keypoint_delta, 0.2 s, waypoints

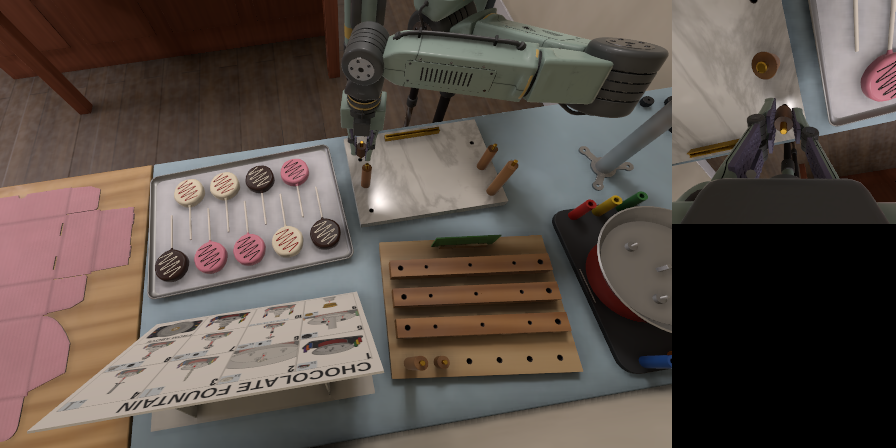R 35 617 455, 0 100 0, -99 0 11, 20. Base. Camera 694, -3 92 40, 100 4 0

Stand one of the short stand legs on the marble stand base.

R499510506480500502520500498 B500500500
